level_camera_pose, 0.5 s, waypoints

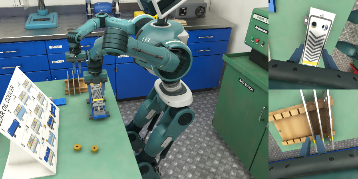R -327 669 1289, 0 100 0, -97 0 -24, 18. L -180 660 1035, -1 100 0, 97 1 24, 55. Base. Camera 750, 1 52 85, 100 -2 0
R418667572500600500403500476018 L455665509499600500597501524055 B500500500

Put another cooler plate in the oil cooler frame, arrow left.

R418677572500600500403500476018 L455671509500600501597500524049
